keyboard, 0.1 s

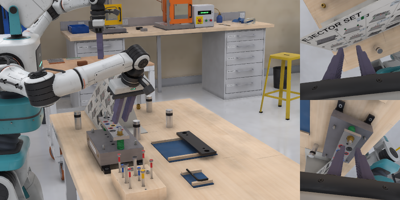R -113 459 1441, -27 87 41, -83 0 -55, 27. L -234 340 2019, 0 100 0, 6 0 -100, 34. Base. Camera 636, -1 27 96, 100 3 0

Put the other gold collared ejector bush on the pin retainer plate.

R> d7 r5 s19 k2 l1 z5 L> d1 r20 k1 q2
